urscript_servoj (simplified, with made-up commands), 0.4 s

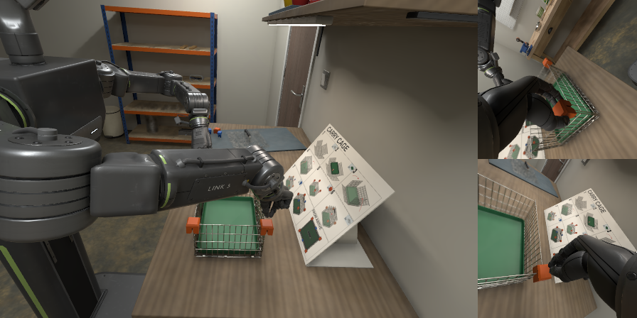R joints 98 36 -112 79 113 -39 -21, 618 -121 1010, 0 0 -100, 59 81 0, 0, tips 13 35 104, 20 42 105, 5 41 105, -8 35 51, -18 34 45. L joints 69 61 -77 127 83 -52 -30, 424 118 999, 24 1 -97, -4 100 0, 26, tips 13 -19 104, 20 -57 106, 5 -57 105, -8 -35 48, -18 -35 43. Torso joints 771. Base. Camera 525 -568 1409, 2 87 -49, 100 1 6
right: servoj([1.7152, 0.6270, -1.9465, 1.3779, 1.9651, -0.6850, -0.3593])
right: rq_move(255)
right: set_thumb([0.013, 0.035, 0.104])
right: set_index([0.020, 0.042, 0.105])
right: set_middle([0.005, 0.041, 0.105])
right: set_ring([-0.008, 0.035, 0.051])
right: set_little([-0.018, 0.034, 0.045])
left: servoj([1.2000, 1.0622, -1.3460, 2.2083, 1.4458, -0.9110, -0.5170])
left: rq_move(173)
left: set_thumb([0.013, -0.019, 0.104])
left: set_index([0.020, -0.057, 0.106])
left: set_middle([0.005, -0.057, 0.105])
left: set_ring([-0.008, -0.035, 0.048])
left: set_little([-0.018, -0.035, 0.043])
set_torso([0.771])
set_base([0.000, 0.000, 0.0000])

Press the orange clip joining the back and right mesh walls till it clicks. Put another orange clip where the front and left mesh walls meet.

right: servoj([1.7521, 0.6204, -1.9878, 1.4722, 1.8977, -0.6394, -0.2327])
right: set_thumb([0.013, 0.038, 0.103])
right: set_index([0.020, 0.040, 0.105])
right: set_middle([0.005, 0.039, 0.104])
right: set_ring([-0.008, 0.035, 0.050])
right: set_little([-0.018, 0.035, 0.045])
left: servoj([1.1631, 1.0568, -1.3625, 2.1869, 1.4640, -0.8871, -0.5707])
left: rq_move(220)
left: set_thumb([0.013, -0.030, 0.102])
left: set_index([0.019, -0.052, 0.105])
left: set_middle([0.005, -0.052, 0.104])
left: set_ring([-0.008, -0.035, 0.047])
left: set_little([-0.018, -0.034, 0.043])
set_base([0.000, 0.000, 0.0001])
